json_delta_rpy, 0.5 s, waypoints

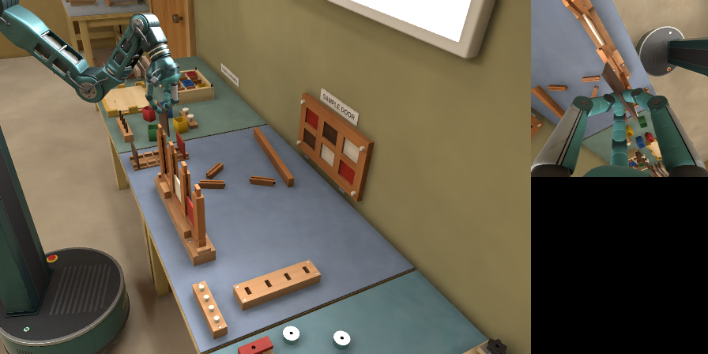R 531 -136 344, -7 -1 -100, -74 67 5, 0, tips 0 -6 150, 11 7 153, -6 3 152. Base. Camera 646 -1368 939, 14 81 -57, 99 -14 4

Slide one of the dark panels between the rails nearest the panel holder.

{"arm": {"position": {"x": 1.9, "y": -0.7, "z": -145.7}, "rotation": {"roll": 0.5, "pitch": 0.3, "yaw": -0.1}, "grip": 0.21, "thumb": {"thumb_x": 0.0, "thumb_y": 22.4, "thumb_z": -15.4}, "index": {"index_x": -35.3, "index_y": -20.6, "index_z": -28.9}, "middle": {"middle_x": 29.3, "middle_y": -17.6, "middle_z": -27.4}}, "base": {"forward": 0.2, "left": 0.0, "turn_left": 0.0}}
